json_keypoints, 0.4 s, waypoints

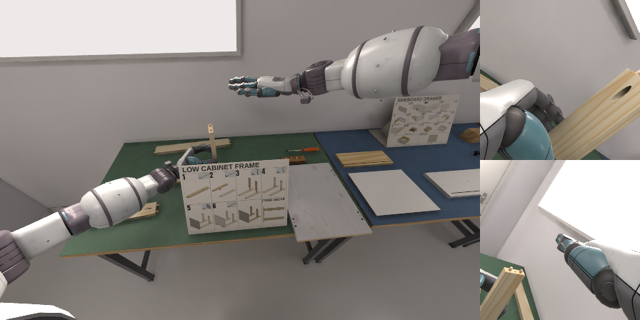R 756 -29 1188, 18 44 -88, 34 81 48, 33, tips 73 128 92, 37 174 124, 6 189 125. L 717 160 951, 24 -96 -15, -97 -24 -3, 54, tips 22 -23 153, 34 -97 154, 8 -97 154. Base. Head 2 46. Camera 125 3 1537, 70 3 -72, 4 -100 0
{"right": {"points": [733.9, -82.3, 1293.9, 746.6, -51.1, 1175.7, 764.6, -7.6, 1201.2], "thumb": [72.8, 127.6, 91.5], "index": [36.8, 173.6, 124.3], "middle": [6.3, 189.3, 125.5]}, "left": {"points": [687.8, 274.6, 970.0, 681.3, 150.8, 950.4, 752.9, 168.7, 952.4], "thumb": [21.8, -23.0, 152.9], "index": [33.6, -97.3, 154.4], "middle": [8.4, -97.2, 154.2]}, "base": [0.0, 0.0, 0.000], "head": [0.036, 0.802]}

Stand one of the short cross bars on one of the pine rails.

{"right": {"points": [734.1, -82.1, 1295.0, 746.8, -51.0, 1176.7, 764.8, -7.4, 1202.3], "thumb": [73.0, 127.3, 92.2], "index": [37.2, 176.8, 119.3], "middle": [6.3, 189.4, 125.4]}, "left": {"points": [687.9, 275.5, 973.7, 688.7, 153.2, 955.4, 746.1, 167.6, 957.4], "thumb": [23.2, -51.9, 146.0], "index": [32.5, -79.7, 151.6], "middle": [8.1, -84.9, 151.7]}, "base": [0.1, 0.0, 0.000]}
